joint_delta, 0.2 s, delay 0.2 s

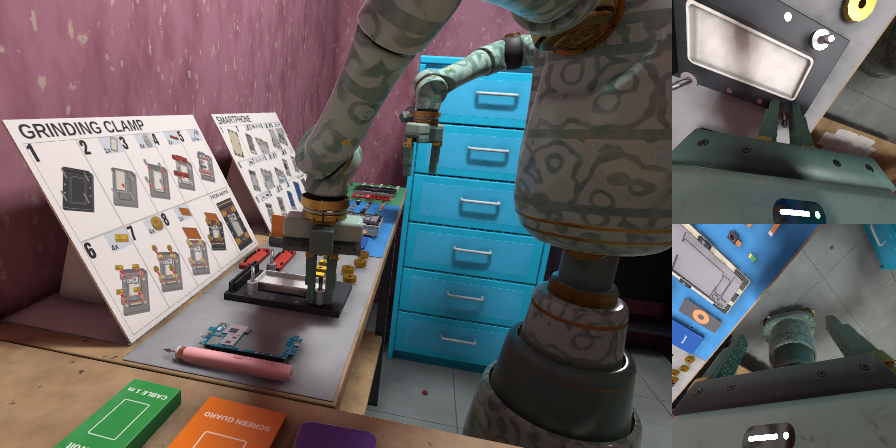R joints 99 15 -115 93 -109 78 -125, 446 -44 149, 0 0 -100, 0 -100 0, 110. L joints 66 96 -112 108 -119 49 -42, 226 520 29, 0 0 -100, -74 -67 0, 15. Torso joints 386. Base. Camera -208 950 310, 67 -70 -27, -71 -70 7

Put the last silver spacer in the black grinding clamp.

L500500500500500500500515 B500500500
